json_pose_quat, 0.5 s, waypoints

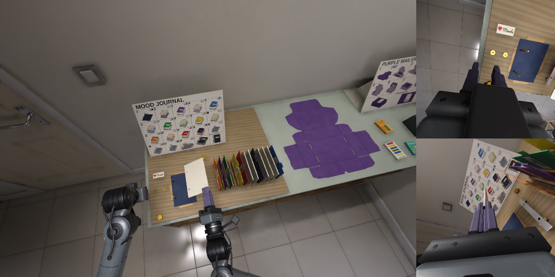R 364 7 971, 98 20 -4, 7 -51 -86, 3. L 355 279 946, 25 5 -97, 21 -98 0, 30. Base. Head 0 62. Camera 224 0 1688, 47 0 -88, 0 -100 0
{"right": {"position": [0.364, 0.007, 0.971], "rotation": [0.399, -0.661, 0.292, -0.565], "gripper": 0.003}, "left": {"position": [0.355, 0.279, 0.946], "rotation": [0.012, -0.986, -0.104, -0.128], "gripper": 0.030}, "base": [0.000, 0.000, 0.000], "head": [-0.002, 1.084]}

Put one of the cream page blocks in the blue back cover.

{"right": {"position": [0.343, 0.070, 0.899], "rotation": [0.516, -0.585, 0.449, -0.436], "gripper": 0.000}}
